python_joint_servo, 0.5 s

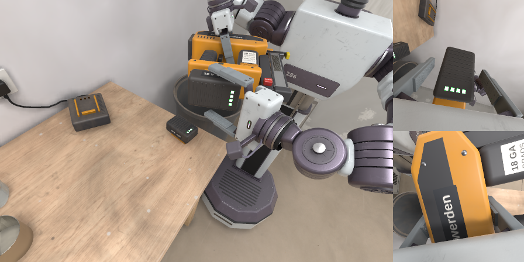R joints 154 75 -106 141 -73 58 -115, 274 -242 1213, -6 45 -89, 94 33 10, 86. L joints 76 6 -46 70 -66 31 -39, 519 -188 1252, -30 -94 -14, -6 -13 99, 104. Torso joints 774. Camera 859 -70 1526, -62 -25 -75, -50 85 13
right.servo_j([2.695, 1.306, -1.856, 2.467, -1.276, 1.005, -2.005])
right.gripper.move(0.086)
left.servo_j([1.334, 0.112, -0.795, 1.226, -1.149, 0.538, -0.676])
left.gripper.move(0.104)
torso.move(0.774)

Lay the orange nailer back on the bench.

right.servo_j([2.613, 1.342, -1.880, 2.435, -1.259, 0.796, -1.944])
right.gripper.move(0.076)
left.servo_j([1.482, 0.222, -0.873, 1.056, -1.229, 0.765, -0.761])
torso.move(0.776)
